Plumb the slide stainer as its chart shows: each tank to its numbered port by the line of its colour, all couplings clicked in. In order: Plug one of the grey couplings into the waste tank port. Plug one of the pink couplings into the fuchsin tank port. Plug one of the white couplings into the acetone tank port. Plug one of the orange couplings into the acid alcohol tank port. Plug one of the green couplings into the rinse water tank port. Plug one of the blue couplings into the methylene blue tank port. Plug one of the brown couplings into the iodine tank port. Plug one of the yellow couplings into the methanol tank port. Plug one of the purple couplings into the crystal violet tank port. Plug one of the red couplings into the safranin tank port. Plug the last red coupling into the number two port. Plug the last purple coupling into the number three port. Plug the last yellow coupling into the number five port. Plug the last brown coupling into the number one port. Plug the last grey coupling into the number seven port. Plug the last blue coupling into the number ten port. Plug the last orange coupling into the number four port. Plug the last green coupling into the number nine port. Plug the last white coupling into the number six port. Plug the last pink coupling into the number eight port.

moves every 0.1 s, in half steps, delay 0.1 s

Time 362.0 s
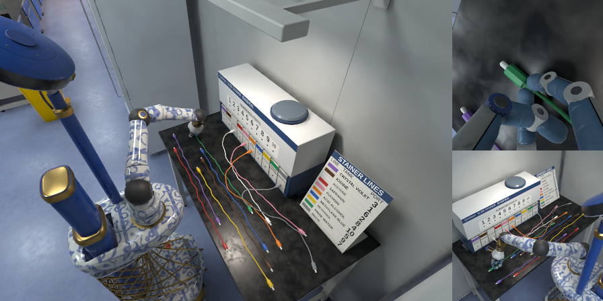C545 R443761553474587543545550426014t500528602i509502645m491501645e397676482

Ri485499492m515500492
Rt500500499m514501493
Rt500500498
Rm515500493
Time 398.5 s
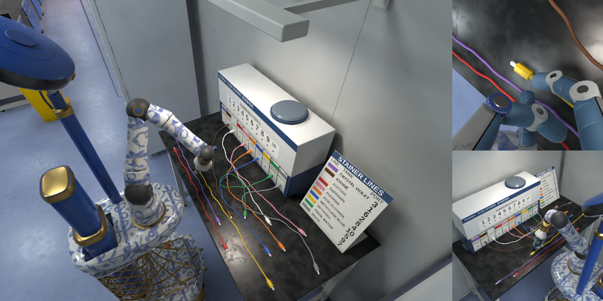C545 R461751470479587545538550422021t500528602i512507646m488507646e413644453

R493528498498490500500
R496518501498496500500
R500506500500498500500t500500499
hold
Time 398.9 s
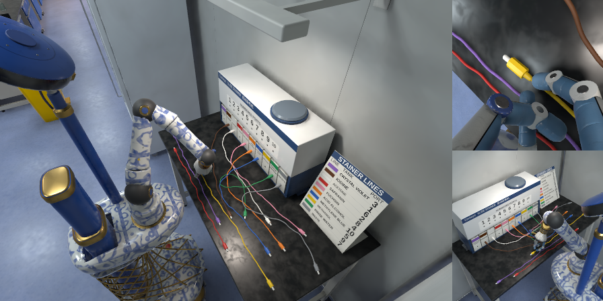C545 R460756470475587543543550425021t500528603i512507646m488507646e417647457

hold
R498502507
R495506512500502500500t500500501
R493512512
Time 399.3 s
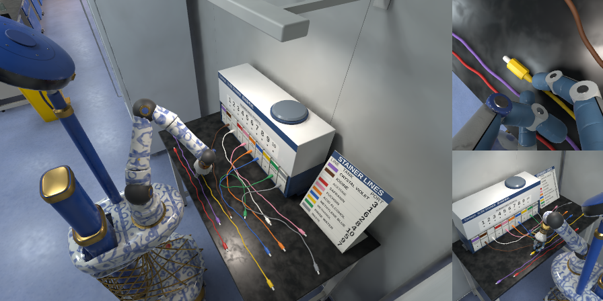C545 R459757471475587544543550425021t500528602i512507646m488507646e417647457

R494516510500502500500
R497516505
R499512502
Rt500500499
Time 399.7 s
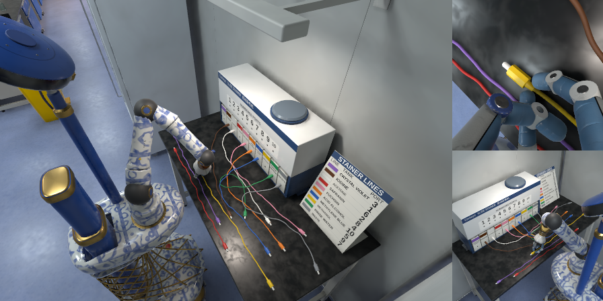C545 R458760473476587544542550424021t500528603i512507646m488506646e417648459

R500502500i499500501m500501501
Ri499501502m500502502
Ri499502503m500503502
Ri491496498m509497498
Ri482491488m519491488
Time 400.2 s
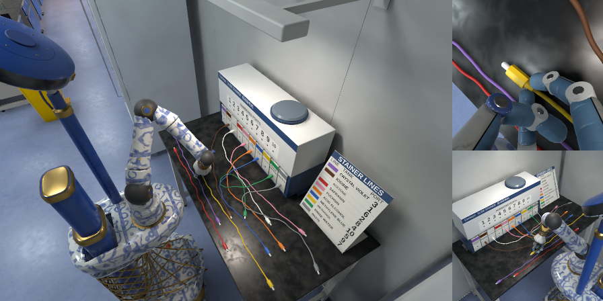C545 R458760472476587544542550424018t500528602i510505647m489505647e417649459

Rm517492489
Ri485496490m515496490
Rt500500499i486500493m515500493
Ri486501493
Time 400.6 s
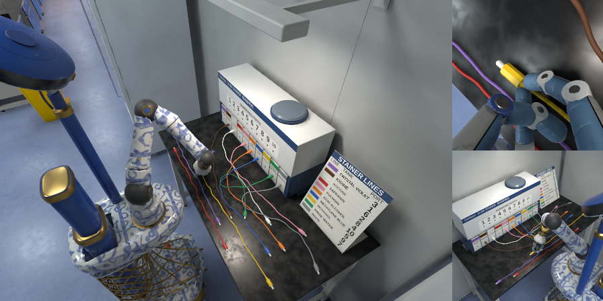C545 R458761473476587544542550424014t500528602i508499644m491500644e417649459

Rm514500493
hold
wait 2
R500484500500506500500
R500464500500514500500e473476476
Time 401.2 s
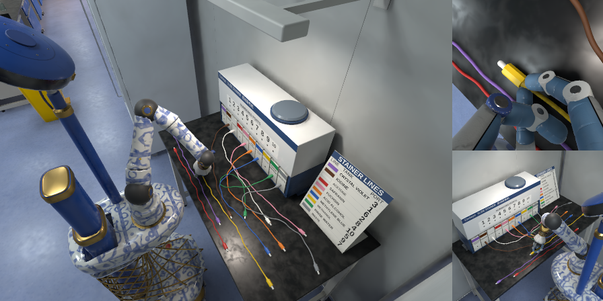C545 R458761473476587544542550424014t500528601i509501645m491501645e417649459

R500448498500522500500e459466461
R500436500500528500500e448458443
R502426500500532502500e439456429
R506418499500534502500e432466435
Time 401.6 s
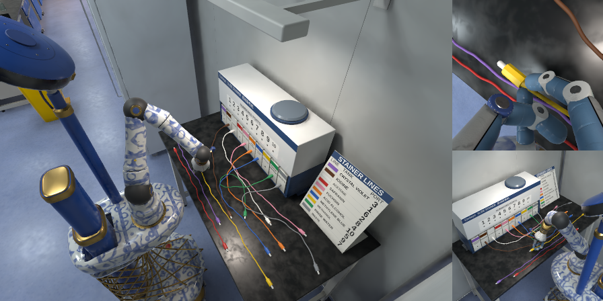C545 R459750472483587547529550418014t500528601i508501645m491501645e408641450

R510418498500536500500e424486461
R514422497500538500500
R522428497500538500500
R537438493500536500500
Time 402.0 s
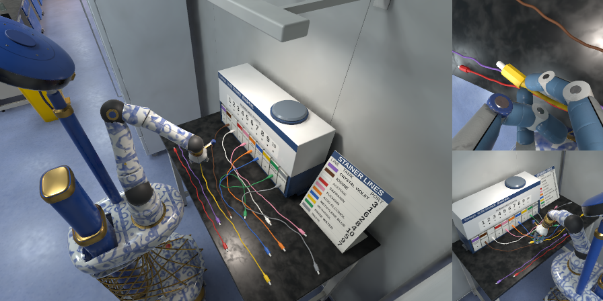C545 R461732472497587550506550414014t500528601i508501645m491501645e392638442

R563470486500532502500
R588502480500528500500
R600518479500530500500
R600522479500534498500
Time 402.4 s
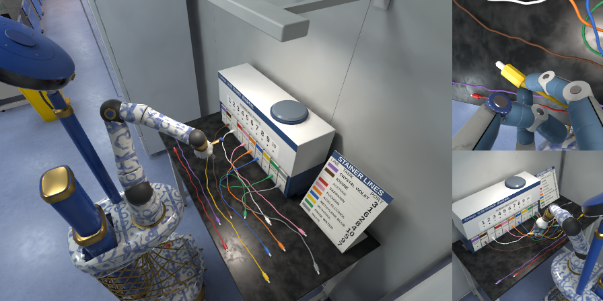C545 R475725469509587549484550415014t500528601i508501645m491501645e394639444

R594522478500536498500e565514527
R586522480500538498500e554524540
R578522482500538498500
R570520484500538498500
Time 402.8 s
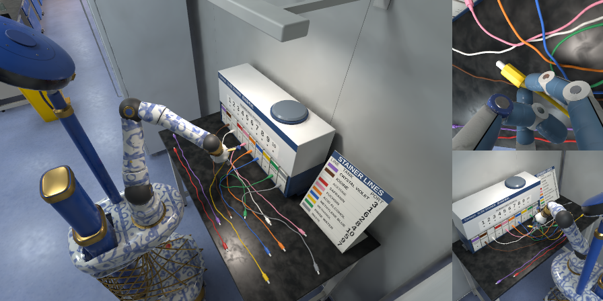C545 R498730464522587544459550424014t500528601i508501645m491501645e412642451

R566518485498538499500
R563518488498538499500
R562522491500538498500
R563528494500538498500
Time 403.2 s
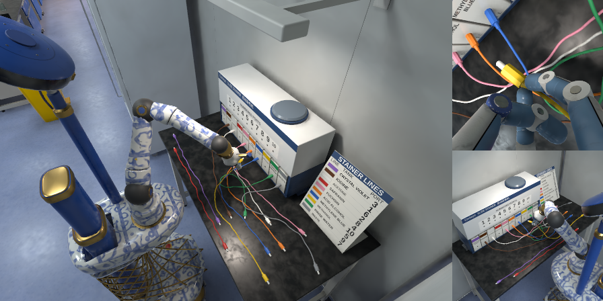C545 R511734461532587537441549436014t500528601i508501644m491501645e418647457

R566540502500534498500e540552545
R566550510500528498500e544558544
R557552512500522498500e540552535
R543546514500514498500e533544525
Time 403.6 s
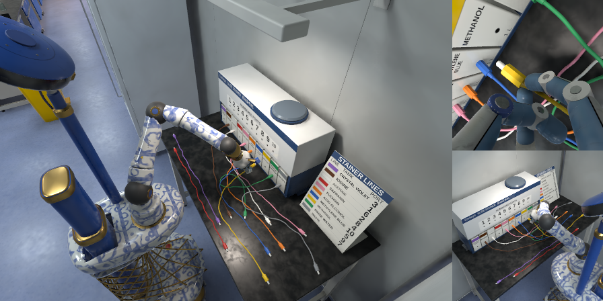C545 R525742461541587527427549453014t500528601i508501644m491501645e427658466

R530538513500508498500
R521528511
R512516505500502500500
hold
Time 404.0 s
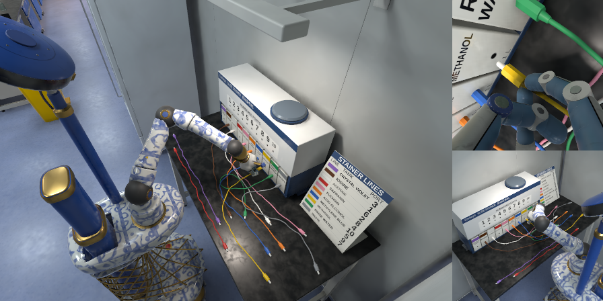C545 R533750464543587524424549458014t500528601i508501644m491501645e433665470

hold
R500500500500500498500
hold
hold
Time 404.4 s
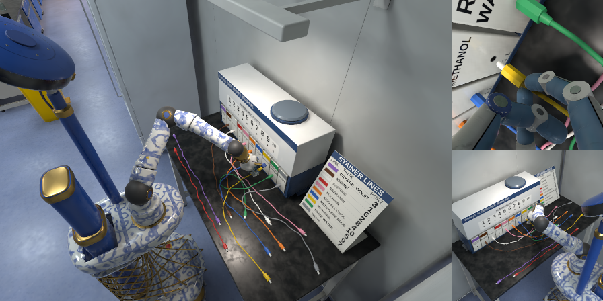C545 R533751464543587524423549459014t500528601i508501644m491501645e433666470

R500500500499500502500
R500498502
R503498503499502504500
R505498505499502504500
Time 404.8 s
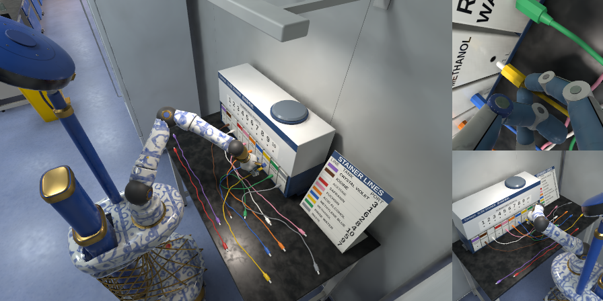C545 R533751464542588523423548458014t500528601i508501644m491501645e433666470

R507500504499500502500
R507498504499500502500
R507498504
R507498504
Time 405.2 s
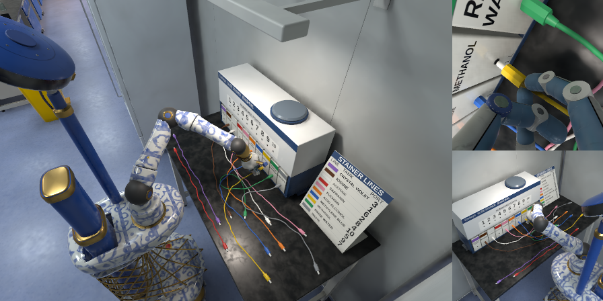C545 R535751465540589521421546458014t500528601i508501644m491501645e435668471

R507498504
R507498504
R512498505
R514498507
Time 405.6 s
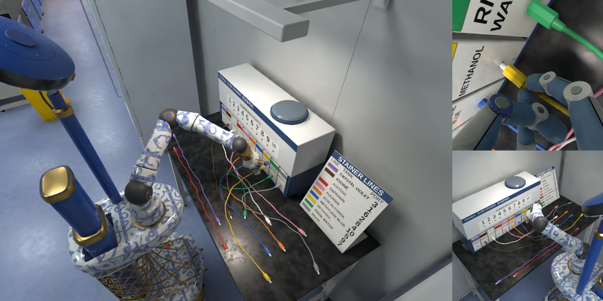C545 R536750466540589521421545458014t500528601i508502645m491503645e436668471

R510498506
hold
hold
hold
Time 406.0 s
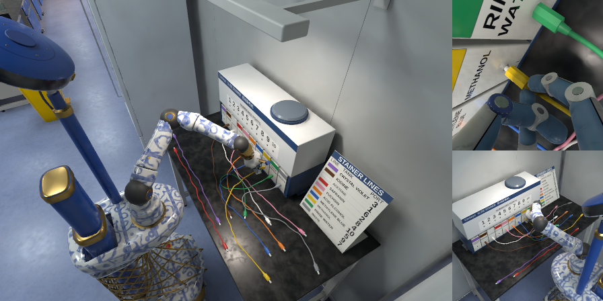C545 R537750467540589521421545458015t500528601i508504645m491505645e437669471

R510500506
R514498507
R518498508
R519496510
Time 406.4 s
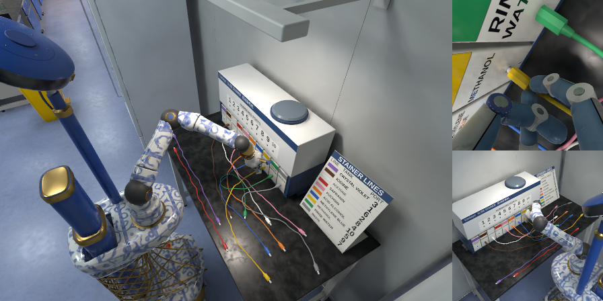C545 R538750467540589521421545458017t500528601i508507645m491508646e437669471

R522494513
R522494513
R517498510
R512498507
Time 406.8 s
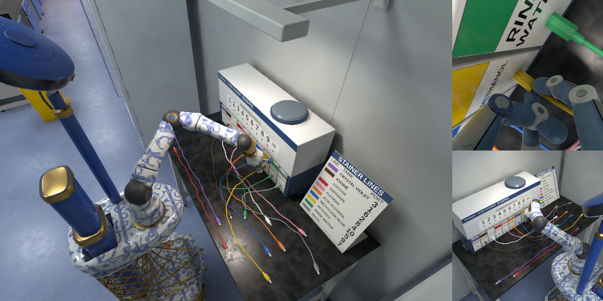C545 R540749468539590521421544458022t500528601i508512646m491512646e439671471

R502504501
R495510497t500500501
R490512494i486490491m514490491
R490508494i486494492m514494492
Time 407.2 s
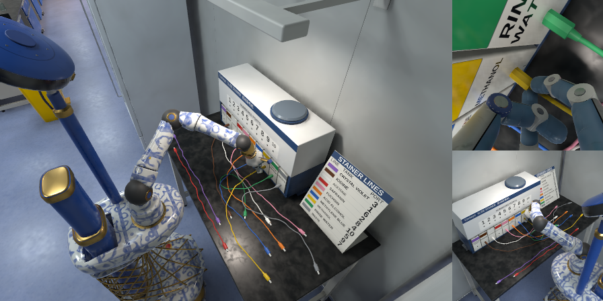C545 R539750468540589521421545458016t500528601i508506645m491506645e438670471

R495504497
hold
hold
Rt500500499i505503500m495503500
Ri509505499m491505499
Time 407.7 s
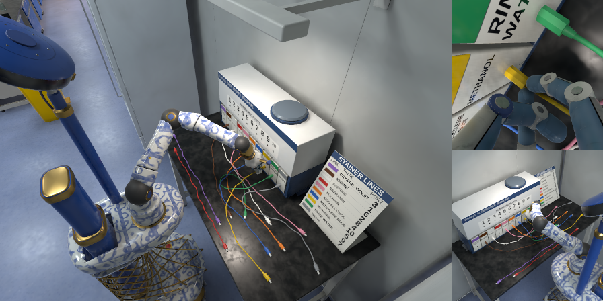C545 R538751467540589521421545458014t500528602i508503644m491503645e437669471

Ri509506499
Ri506504500m494504500
Rt500500501i499501502m501501502
Ri496499503m504499503
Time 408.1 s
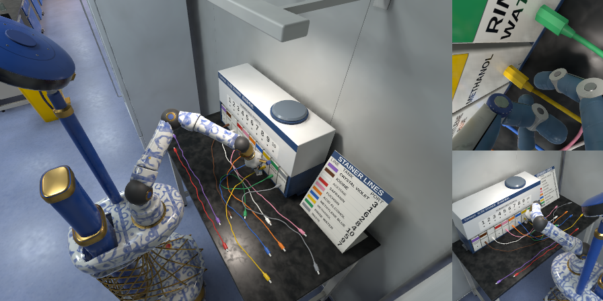C545 R538751467540589521421545458027t500528601i516508643m483508644e437669471

Rm505498502
hold
hold
Rm501500500
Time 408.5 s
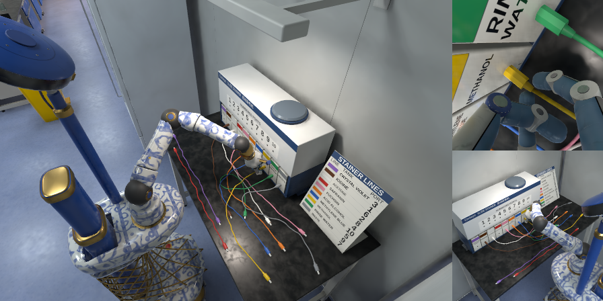C545 R538751467540589521421545458022t500528602i513507646m487507646e437669471

hold
hold
R489486499500496500500
R475472500500490500500e479480497
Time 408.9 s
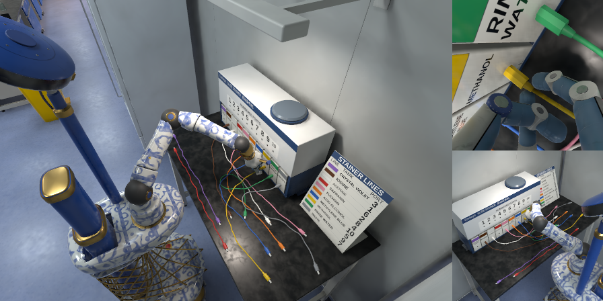C545 R538750467540589521421545458021t500528602i512507646m488507646e437669471

R455468509500482500500
R438472522500476500500
R422480534500472500500
R414490544500470500500
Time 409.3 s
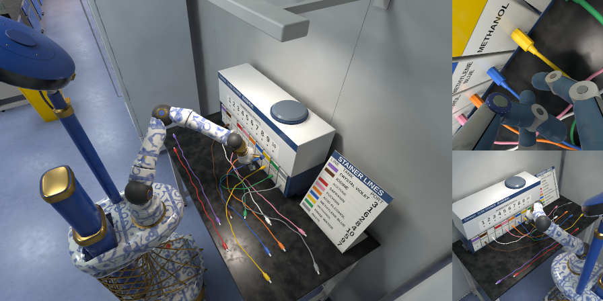C545 R524743472536589529431546445021t500528602i512507646m488507646e426660468

R412498551500468500500e438468491
R410502554500468502500e440474491
R409504556500468502500t500500499e443476486
R411504556500468500500e446478483
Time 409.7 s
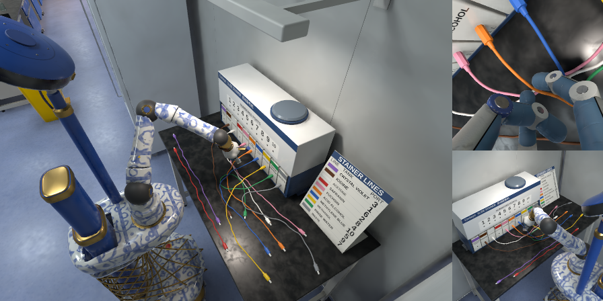C545 R507743482530588536444547432021t500528602i512507646m488507646e415655466

R413504555500468500500t500501500e450480482
R411504556500468502500t500500501e454482481
R411502556502468501500t500500501e456484482
R413502555502468501500
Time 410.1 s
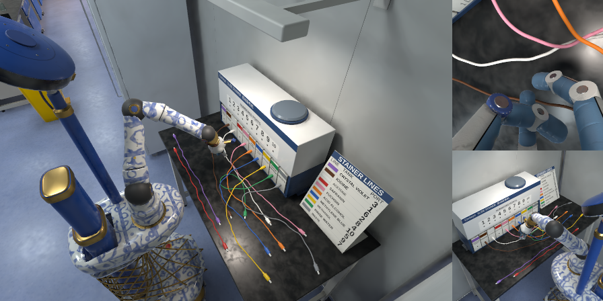C545 R486744495521588542462547420021t500528602i512507646m488507646e403650462

R413504555500470502500
R413504555500470502500
R411504556502468501500t500500499
R413502555502468500500e468498489
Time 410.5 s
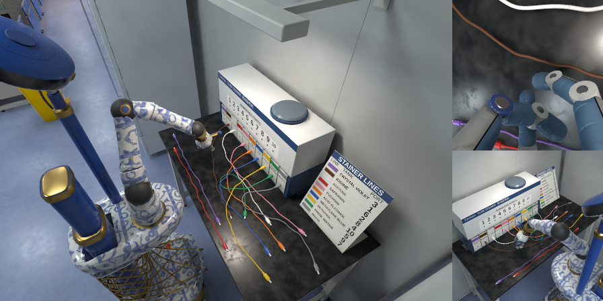C545 R464745509509588547484548414021t500528602i512507646m488507646e393646457

R413502555502468500500e467502494
R411504558502468501500e474502494
R413504557500468502500t500500501e477504498
R413502555500468502500e477506500
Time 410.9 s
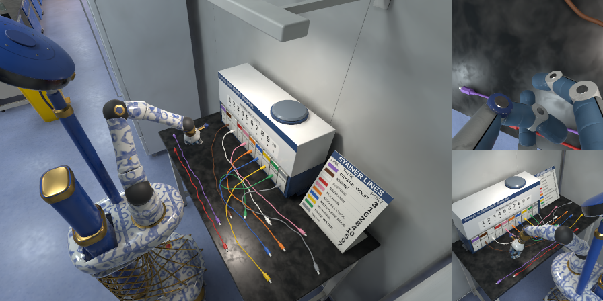C545 R446746520499587549503549413021t500528601i512507646m488507646e387647456

R411504556502468501500e478508503
R415506555502470501500e480512509
R423512553502470501500e483516515
R432520548502472501500
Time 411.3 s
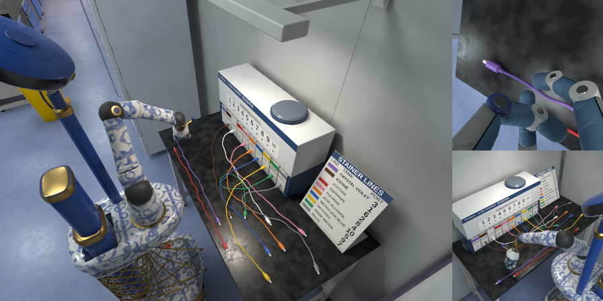C545 R427747532487587547523549416021t500528602i512507646m488507646e382649457

R444526541502476501500t500500499
R460530531502482500500
R476532520502486500500
R486528512500492502500
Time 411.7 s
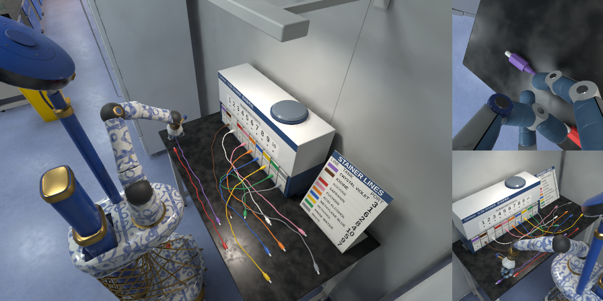C545 R415753540479587545537549421021t500528601i512507646m488507646e380654462

R495516505500496502500t500500501
hold
hold
hold
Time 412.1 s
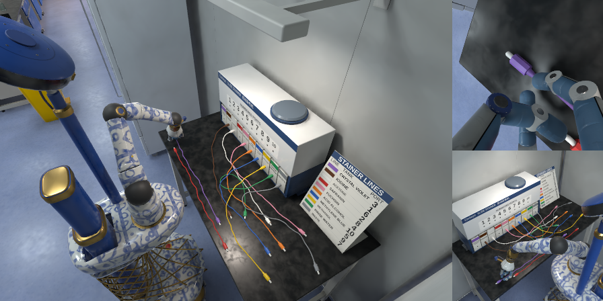C545 R414756541477587544539550423021t500528602i512507646m488507646e381657465

hold
R502502508500502500500t500500499
R502508514
R502514514500502500500
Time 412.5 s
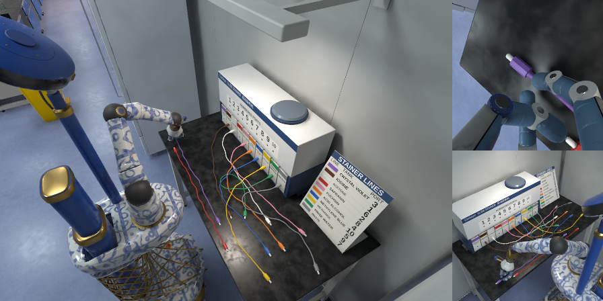C545 R414757542477587545538550422021t500528602i512507646m488507646e381657465

R501518510
R500516506500502500500t500500501
R499512504
R500506500
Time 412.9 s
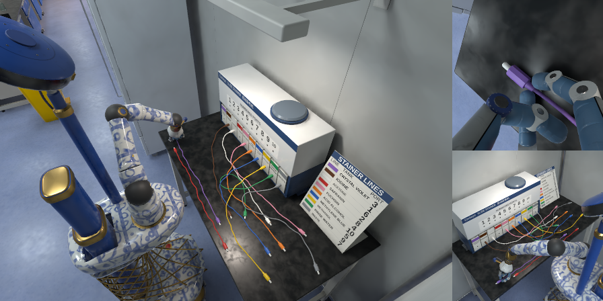C545 R414761544478587545537550422020t500528602i512507646m488506646e381660468

Ri500500501
Ri500501502m500502501
Ri500503503m500504502
Rt500500499i491497498m510498498
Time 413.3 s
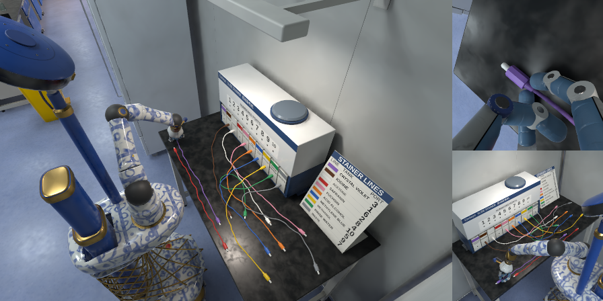C545 R414761544478587545537550422019t500528602i511505646m488505646e381660468

Rt500500498i482491488m519492488
Rt500500499m517492489
Ri484495490m515495490
Rt500500501i485500493m514500493
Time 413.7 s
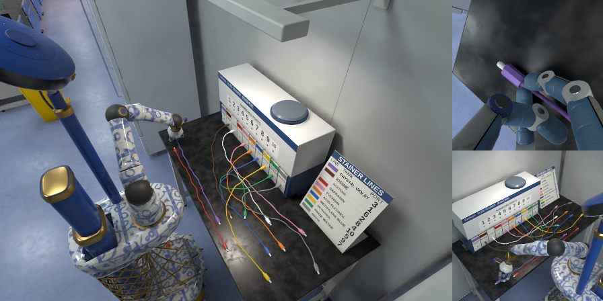C545 R414761544478587545537550422014t500528601i508499644m491500644e381660468

hold
Rt500500501
R500500500
hold
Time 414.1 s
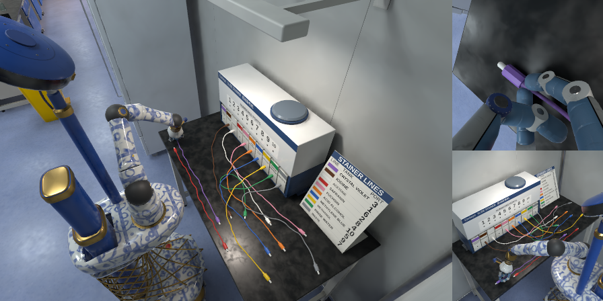C545 R414761544478587545537550422014t500528602i508501645m491501644e381660468

hold
hold
R502482500500504500500e492494492
R504462501500508500500e490486484
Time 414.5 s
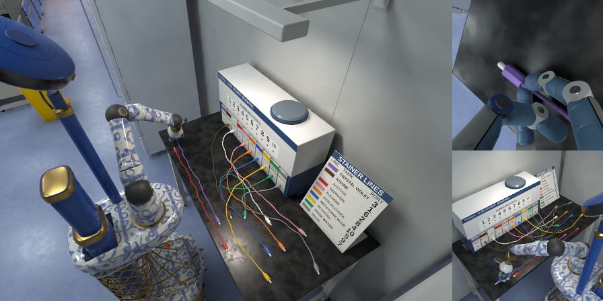C545 R414761544478587545537550422014t500528602i508501645m491501644e381660468

R509450504500514500500e493480479
R520448507500522502500e495482481
R530456511499528504500
R538468513499532504500
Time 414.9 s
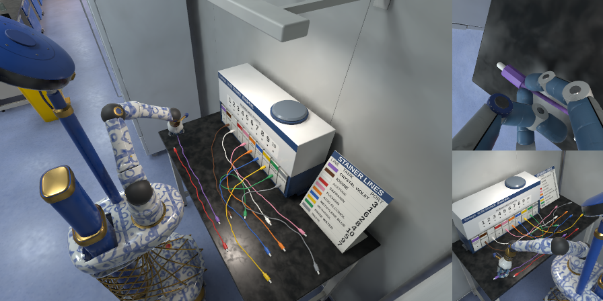C545 R418750545483586547526550417014t500528602i508501645m491501644e379657464

R545482515499534504500
R546494517499536504500
R548498517500536502500
R548498517500534502500
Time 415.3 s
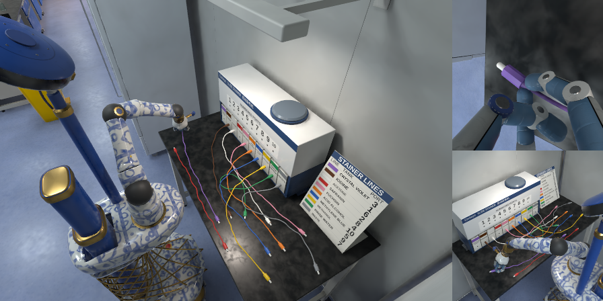C545 R428747549493587549501550413014t500528602i508501645m491502644e379658465

R546498517501534504500
R546498517501536504500e497526519
R547498515501536504500e495528522
R546496517503536503500
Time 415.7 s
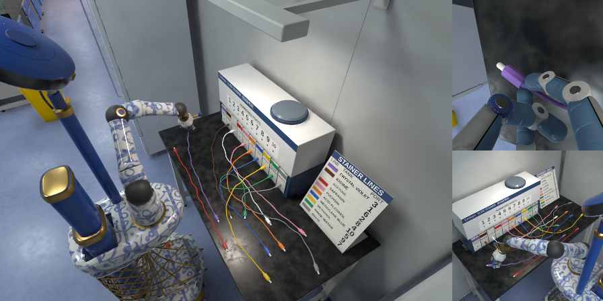C545 R439747553504587550477549416014t500528602i508501645m491502644e380662469

R548496517502536501500
R548498517502534501500
R548498517503534503500
R546498517503536503500
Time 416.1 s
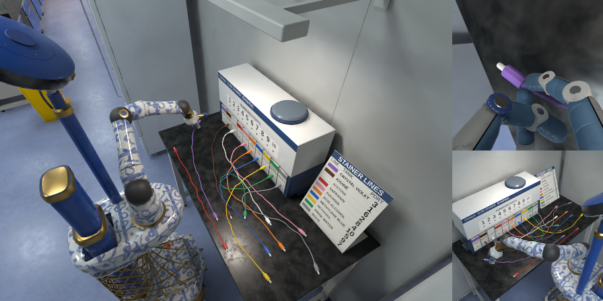C545 R450746557516586548454549426014t500528602i508501645m491502644e380668474

R546498517503536503500
R546498519503536503500
R548498519502534501500
R548500519504534501500
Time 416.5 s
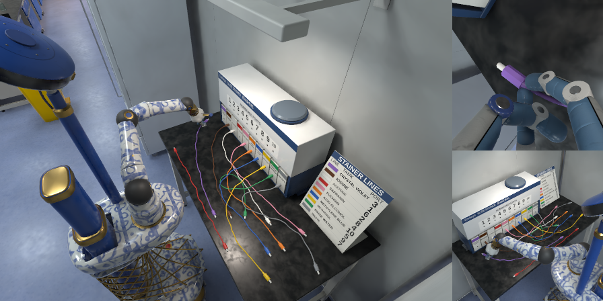C545 R460746561526586543434548443014t500528602i508501645m491502644e383675480

R546504519504532501500
R545506522504528501500
R543512522502524501500
R540516521502520501500
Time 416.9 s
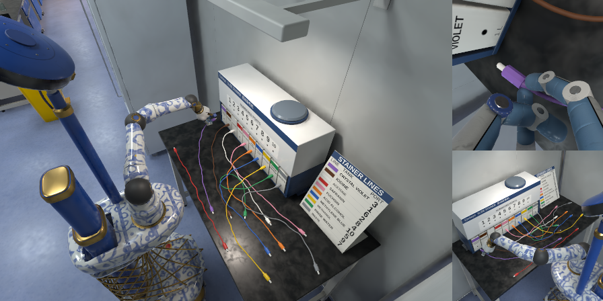C545 R471747565534586538422549460014t500528602i508501645m491502644e389684485

R532518519502514501500
R522514515502508500500
R512508507502504500500
hold
